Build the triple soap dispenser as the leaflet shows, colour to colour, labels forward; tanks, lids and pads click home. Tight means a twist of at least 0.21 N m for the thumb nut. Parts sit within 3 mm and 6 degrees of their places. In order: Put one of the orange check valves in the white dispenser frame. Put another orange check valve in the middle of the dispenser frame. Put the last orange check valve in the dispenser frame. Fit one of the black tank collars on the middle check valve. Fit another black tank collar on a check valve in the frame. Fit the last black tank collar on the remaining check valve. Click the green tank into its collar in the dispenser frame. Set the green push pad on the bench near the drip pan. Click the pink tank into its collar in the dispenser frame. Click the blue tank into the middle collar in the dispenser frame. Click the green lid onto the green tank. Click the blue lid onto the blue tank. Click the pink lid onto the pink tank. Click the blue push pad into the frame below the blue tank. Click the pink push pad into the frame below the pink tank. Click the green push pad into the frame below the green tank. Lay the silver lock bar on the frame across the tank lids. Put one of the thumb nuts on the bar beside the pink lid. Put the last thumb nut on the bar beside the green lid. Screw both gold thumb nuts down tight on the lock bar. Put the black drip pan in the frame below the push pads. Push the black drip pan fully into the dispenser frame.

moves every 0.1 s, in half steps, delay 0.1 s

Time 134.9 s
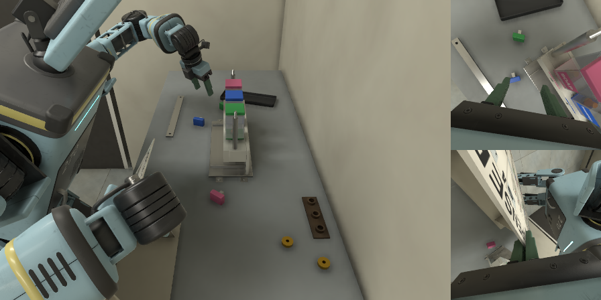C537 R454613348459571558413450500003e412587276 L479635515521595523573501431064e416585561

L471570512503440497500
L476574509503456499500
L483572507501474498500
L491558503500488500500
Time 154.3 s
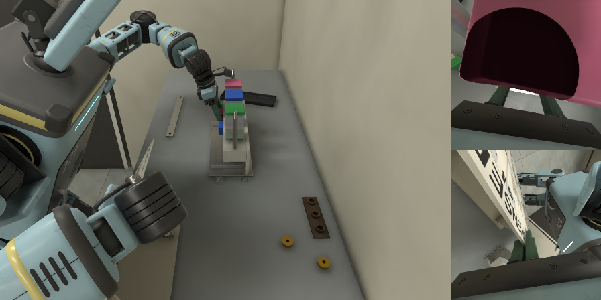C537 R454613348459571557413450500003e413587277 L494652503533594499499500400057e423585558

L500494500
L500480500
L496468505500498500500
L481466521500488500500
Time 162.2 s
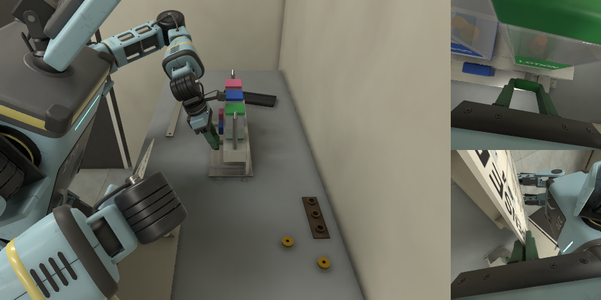C537 R454613348459571557413450500003e413587277 L491652459537593498496499400043e453580533

L501498498501496504500
hold
hold
L515500501501500498500e502492494
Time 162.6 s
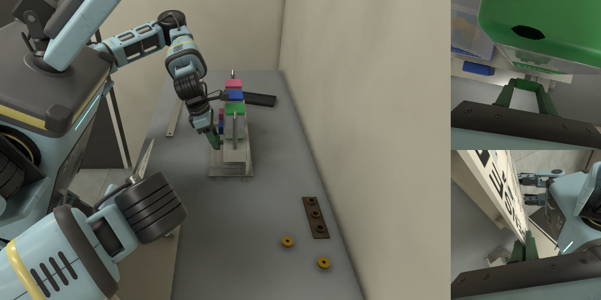C537 R454613348459571557413450499003e413587277 L491652459534594500500500400043e455580531

Re498498499 L531500502499500496500
L535498501499500496500
L537498502500500494500
L540498500
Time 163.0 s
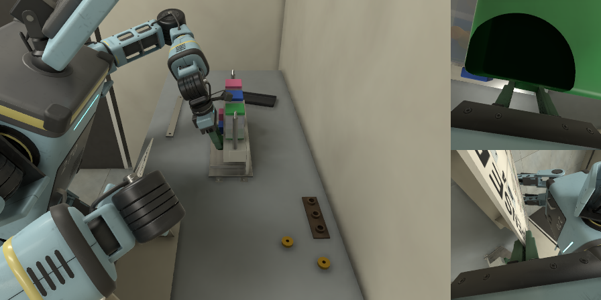C537 R454613349459571557413451499003e413586277 L494652459534594500499500400043e455578530

L535498501
L527498502500500494500
L516498501
L506498500499500496500
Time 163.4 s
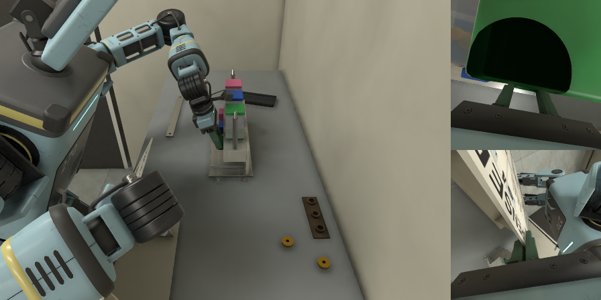C537 R454613348459571557413450499003e412586277 L494652459534594500499500400043e455579530

L498498499501500498500
L497498501
L498498499500500500500
hold
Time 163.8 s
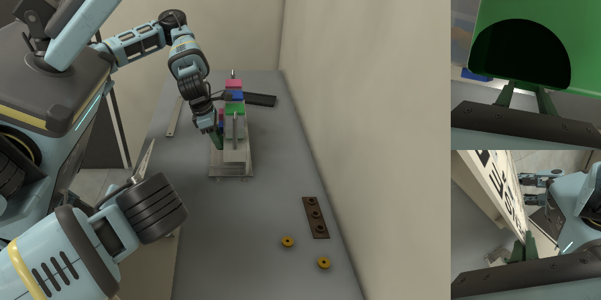C537 R455613348459571557413450500003e413586277 L494652459534594500500500400043e455579531

hold
L500500500500500500514
hold
hold
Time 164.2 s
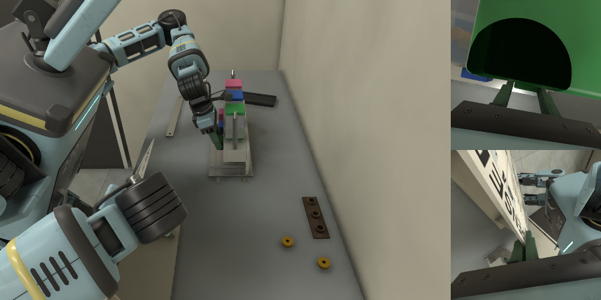C537 R455613348459571557413450499003e413586277 L494652459534594500500500400055e455579531

L500498500
hold
L500494500
L500478500
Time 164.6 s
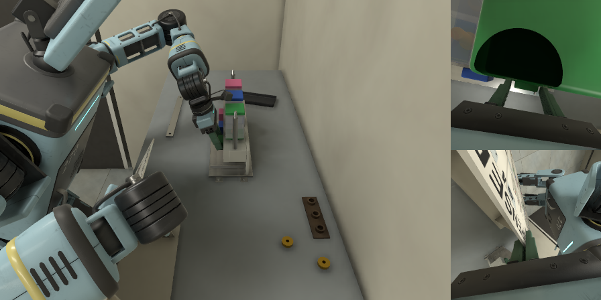C537 R455613348459571557413450499003e413586277 L494652459534594500500500400057e455579531

L496464507500496500500
L480466536499480504500
L463472564499464508500
L450482583498456512500e450492551
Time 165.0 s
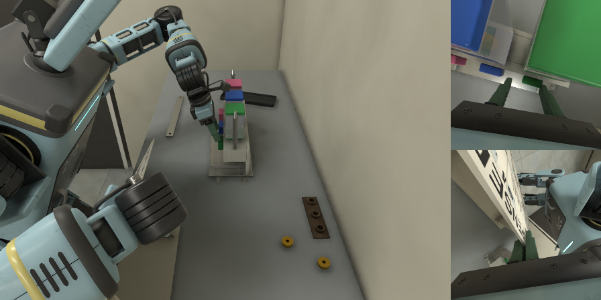C537 R455613348459571558413450500003e413586277 L491645464533594503510499401057e452576534

L445492592496452511491e439500558
L445498592496450511500e433510563
L445500592496450511500e427518563
L446502590494452511500e420522558
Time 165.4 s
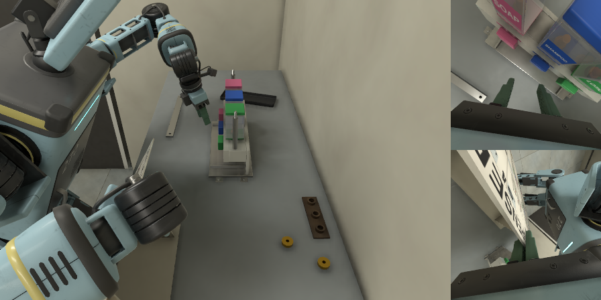C537 R454613348459571557413450499003e413586277 L479643484522597510545499411048e439577546

L444504589494452511500
L444502589493452508500
L444504589493452508500
L446504590493452508500
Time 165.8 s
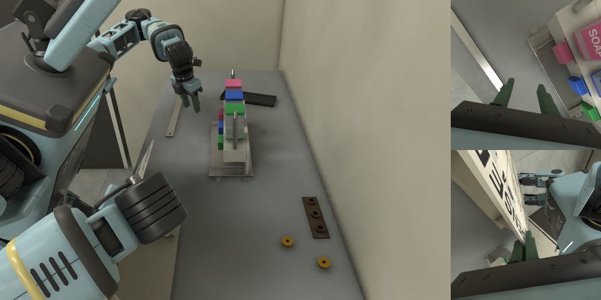C537 R454613348459571557413450499003e413587277 L467644504511599511575499433048e420584559

L446504588491452508500
L447506586490452505500
L447510586490452505500
L450514583491454503500
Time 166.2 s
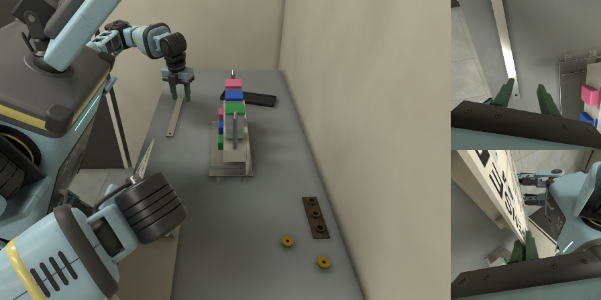C537 R454613348459571557413450499003e413587277 L456645523503600506594499465048e395596566

L455516574492458504500
L468520555495466503500
L481520534496478501500
L491512516498490499500
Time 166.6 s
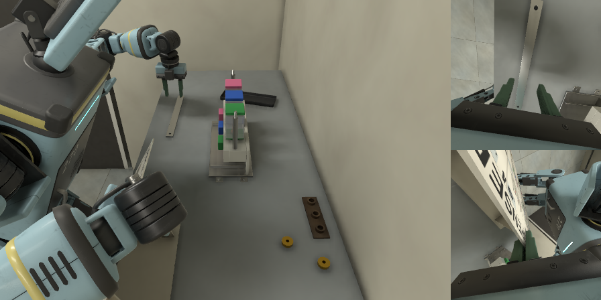C537 R454613348459571557413450499003e413587277 L447649537500600500600500494048e377605564

L499504504500496500500
hold
hold
L500520500
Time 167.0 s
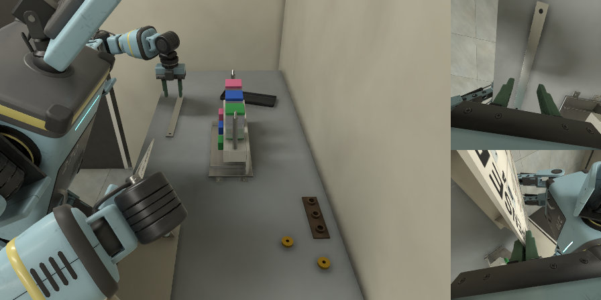C537 R454613348459571558413450500003e413586277 L447650538500600500600500497048e374606564

L500540500
L500558500e494508498
L500566500
L499564502
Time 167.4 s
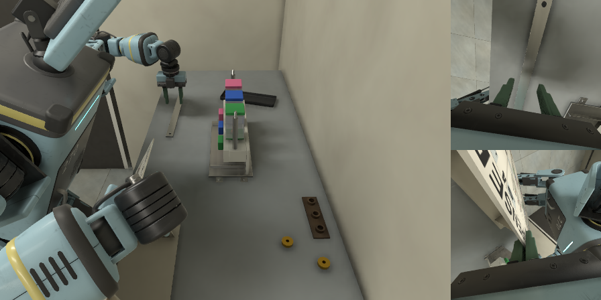C537 R454613348459571557413450499003e413586277 L447659538500600500600500497048e374606564

L499556502500502500500
L500542500
L500530500
L500516500
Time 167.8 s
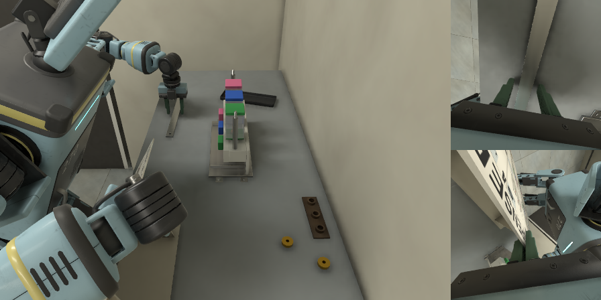C537 R454613348459571557413450499003e413586277 L447670538500600499600500496048e374605564

hold
hold
L500500500500500500469
hold
hold
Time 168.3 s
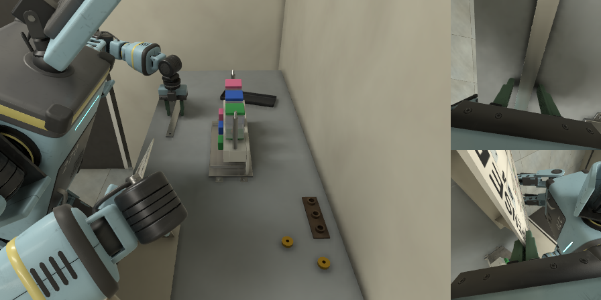C537 R454613348459571557413450499003e413586277 L447672538500600499600500496047e375605564

hold
hold
hold
L503480497
L507458492
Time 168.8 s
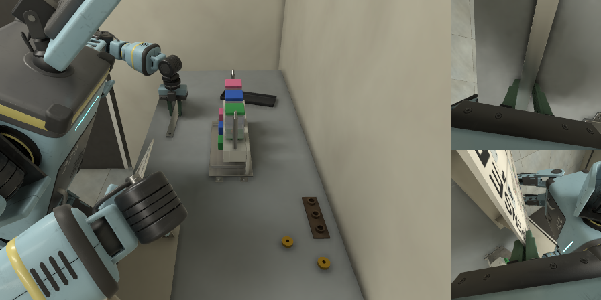C537 R454613348459571557413450499003e413586277 L447672538500600499600500496027e375605564

L521436480e526494504
L536422466e550488508
L547416458
L548418455500498500500
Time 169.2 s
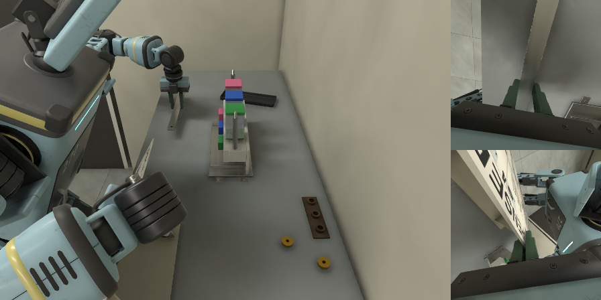C537 R454613349459571557413450499003e413587277 L451659534500600500600500496027e380604565

L551420453
L551420451
L553422448
L555424448
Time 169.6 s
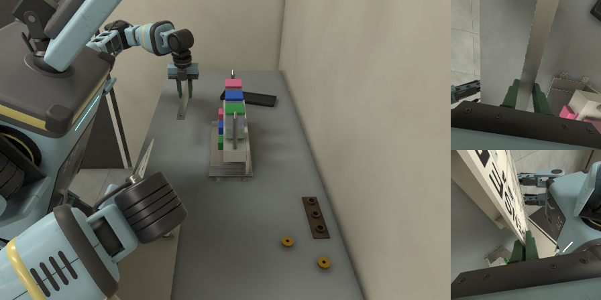C537 R454613349459571557413450499003e413587277 L462642524499600500600501497027e397595565

L557428447e579442477
L558430443e577436470
L561434442
L563440441501498498500
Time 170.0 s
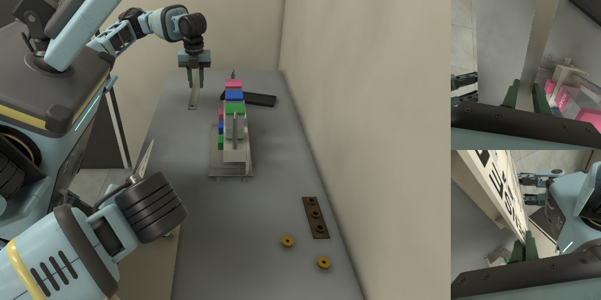C537 R455613349459571557413450499003e413587277 L474626512499600500600501497027e416582560

L566446439
L567450436
L568456432
L570464432500500500500e568462432
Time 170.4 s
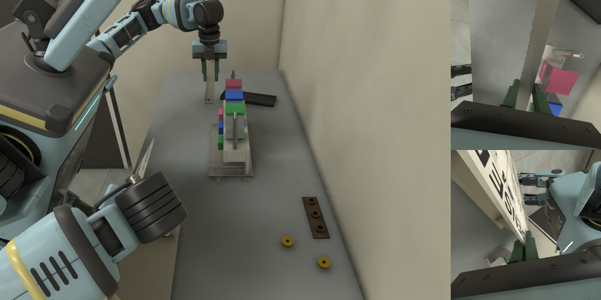C537 R455613349459571557413450499003e413586277 L489614498500600500600500498027e433571549

L569472436e563468430
L563482441e555478434
L543504459e534494459
L521520481e516504484
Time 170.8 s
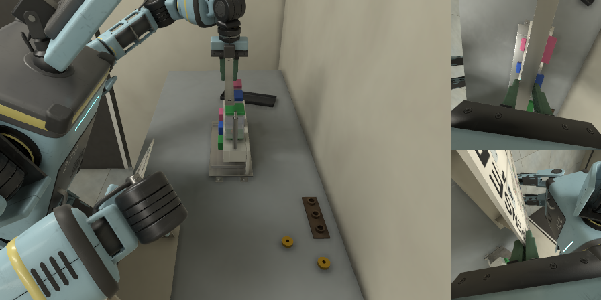C537 R455613348459571557413450500003e413586277 L504608484499600500600501498027e447564534

L505516497
L500504500
hold
L500498500500498500500
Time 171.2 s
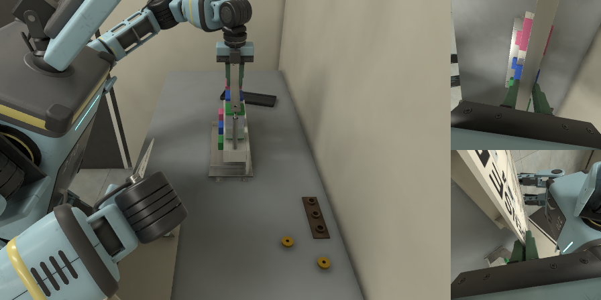C537 R455613349459571557413450499003e413586277 L507611481499600500600501498027e449565532

hold
hold
hold
L498502499
L498506499
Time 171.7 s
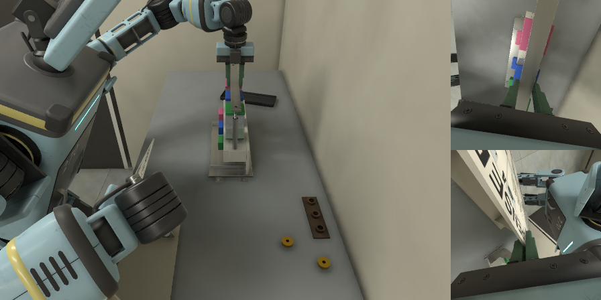C537 R455613348459571557413450500003e413586277 L507611481499600500600501499027e449565532

L499510502
L499510502
L500506500
L500502500
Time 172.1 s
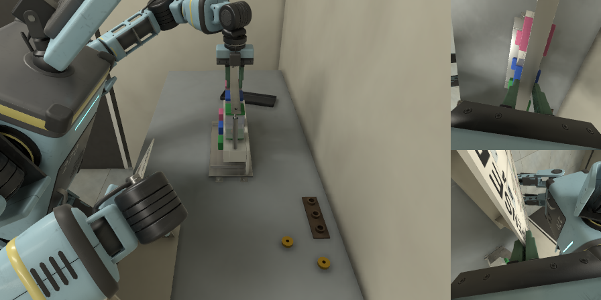C537 R455613348459571557413450500003e413586277 L507613481499600500600501499027e449566532

hold
hold
hold
L498508499
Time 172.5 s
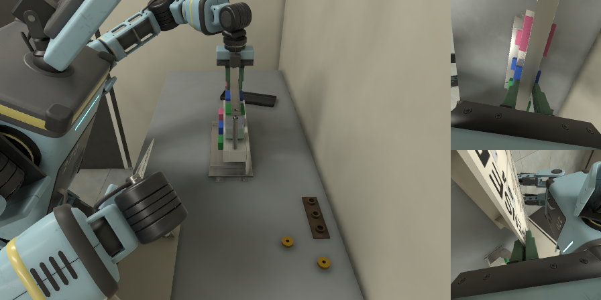C537 R455613348459571557413450500003e413586277 L507614481499600500600501499027e449566532

L498518499
L500520500
L500518500
L500510500
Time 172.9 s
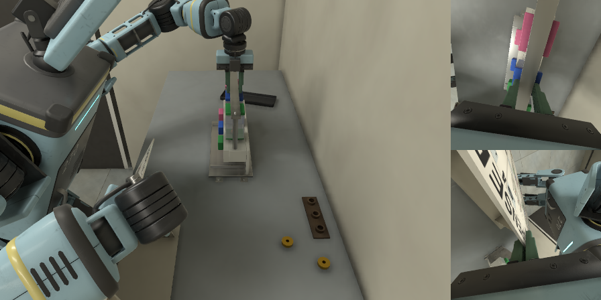C537 R455613348459571557413450499003e413586277 L507617481499600500600501499027e450568533

hold
hold
R501492515 L500500500500500500514
R503486535
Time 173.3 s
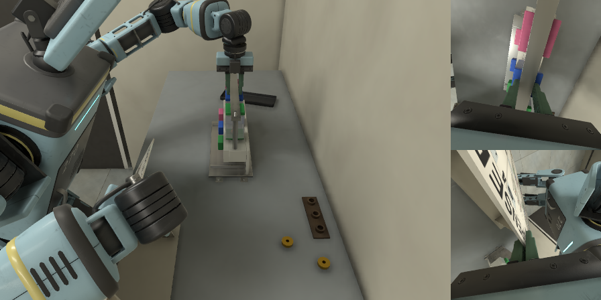C537 R455613348459571557413450499003e413586277 L507618481499600500600501499027e450568533

R506484559 L500500500
R509486576e548472522
R510490585e556470529 L500498500
R511494588e558468534 L500494500
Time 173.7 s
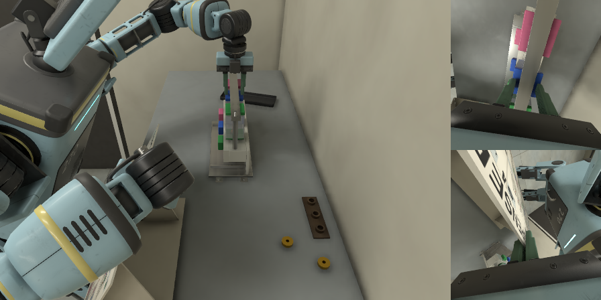C537 R456610363459571558413450500003e420582280 L507618481499600500600501499041e450568533

R511496590 L500480500
R511496590 L500462500
R511496590 L500442500
R513496590e561474553 L500422500e495464484
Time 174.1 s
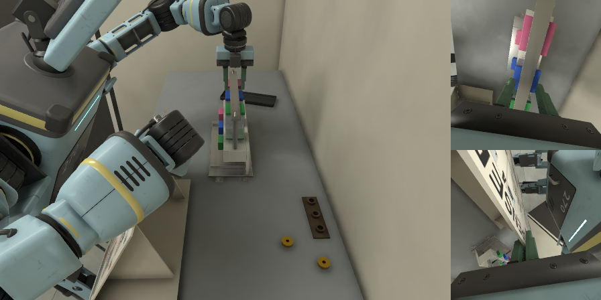C537 R459609383459571557413450500003e434576288 L507612481499600500600501499041e450567532

R513498590e559472559 L498412499e494458479
R511500588e556476562 L497418501e494464481
R511500588e552478565 L500438500
R513500590 L500458500
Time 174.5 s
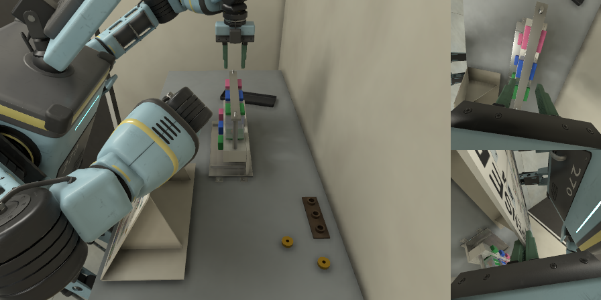C537 R461609403459571557413451499003e447571301 L507594481500600500600500499041e448559528

R513500590 L500480500
R511502590
R511504588
R511504583e532490576
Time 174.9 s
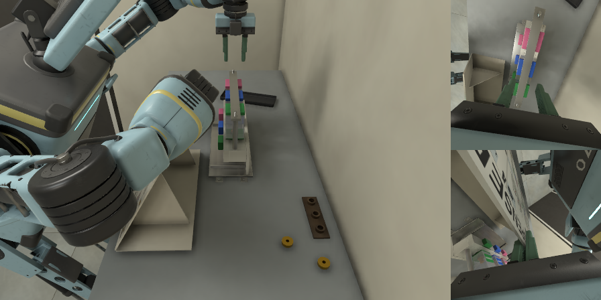C537 R464610423459571557413451500003e458568318 L507590481499600500600501499041e448557527

R507506570
R505506550
R505510531
R504510520
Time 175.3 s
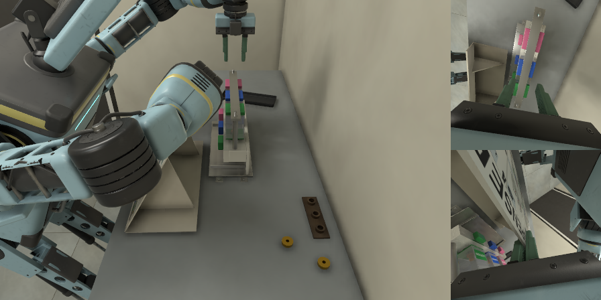C537 R466612437459571557413451500003e464567332 L507590481499600500600501499041e448557527

R501506509
hold
R500500500
hold
R500502500500500500530
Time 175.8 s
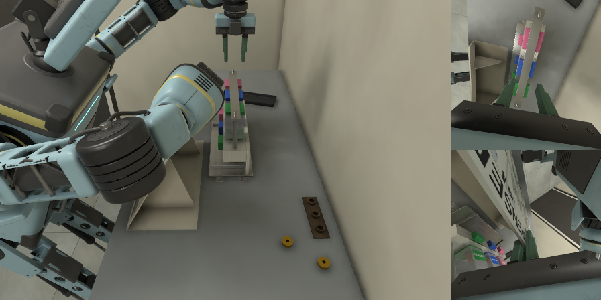C537 R466613439459571557413450499003e465568334 L507590481499600500600501499041e448557527

hold
hold
hold
hold
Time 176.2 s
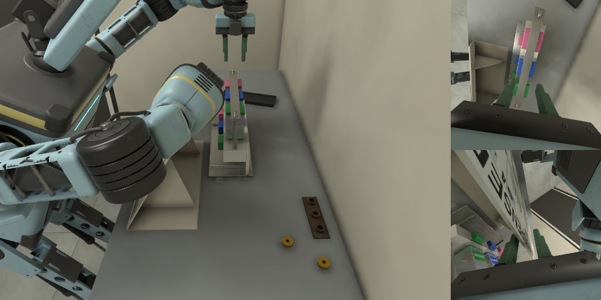C537 R466613439459571557413450499033e465568334 L507590481499600500600501499041e448557527

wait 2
R500498500
R502494501
R510482501
R516470501
R523458499
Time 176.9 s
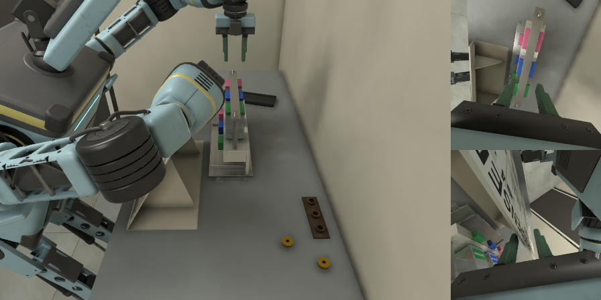C537 R467611439459571557413450499033e465567335 L507590481499600500600501499041e448557527

R525450500
R516438501
R504432501e487466508
R500442500
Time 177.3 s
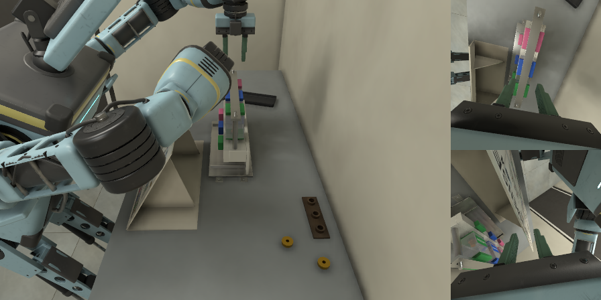C537 R472600439459571557413450499033e464564337 L507590481499600500600501499041e448557527

R500460500
R500480500
hold
hold
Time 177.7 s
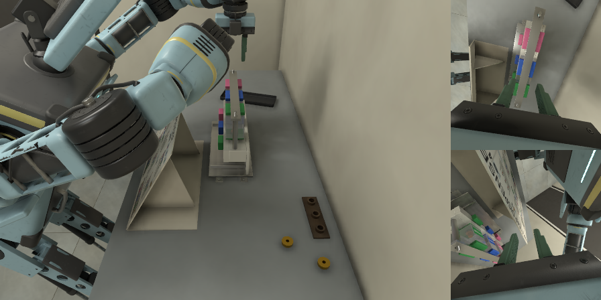C537 R472591439459571557413450499033e462559338 L507590481499600500600501499041e448557527

hold
B500501500
B501505500
B503510500
B504515500
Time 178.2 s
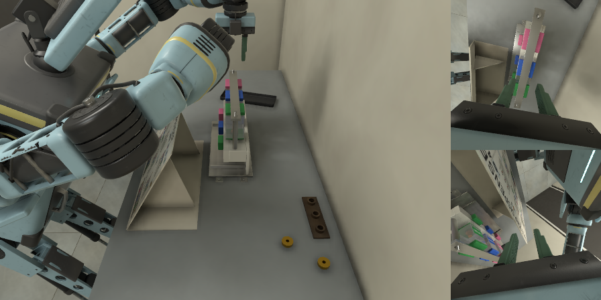C537 R472591440459571558413450499033e462559338 L507590482500600501600500499041e448557527

B504520500
B505524500
B506528500
B507530500
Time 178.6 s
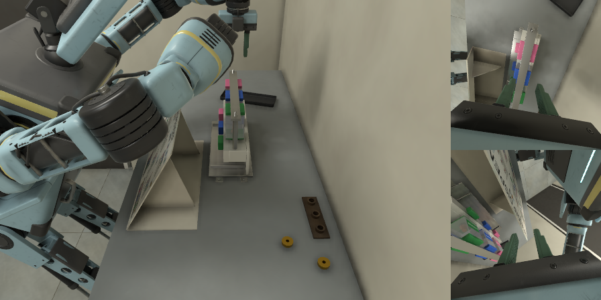C537 R474591449459571558413450499033e464559347 L509590492500600501600500499041e450557536

B508533500
B508535501
B508536501
B508536500
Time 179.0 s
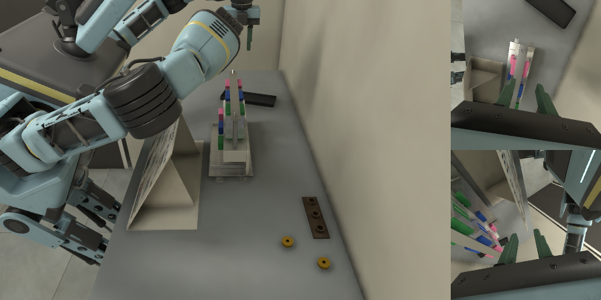C537 R478591465459571557413450499033e468559361 L513590507499600501600501499041e454557550

B508535500
B508534500
B507532500
B507529500
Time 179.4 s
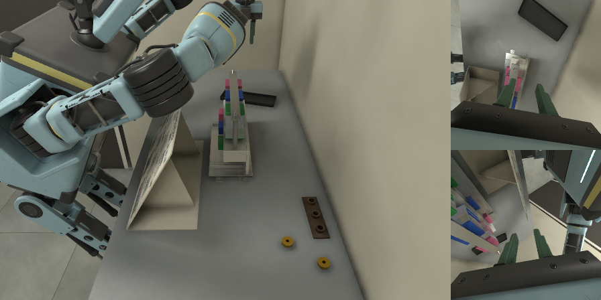C537 R481591480459571557413450499033e471559377 L516590523499600500600501499041e457557566

B506526500
B505523500
B504518500
B503513500
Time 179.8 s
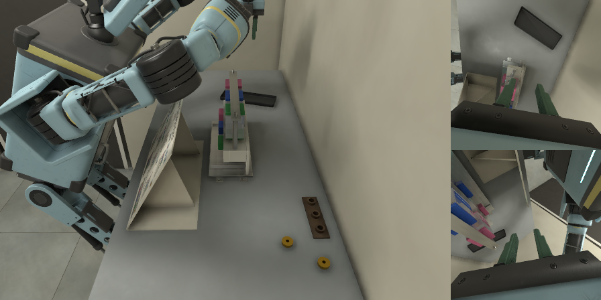C537 R484591492459571557413450499033e474559389 L519590534499600500600501499041e460557578

B502509500
hold
hold
hold
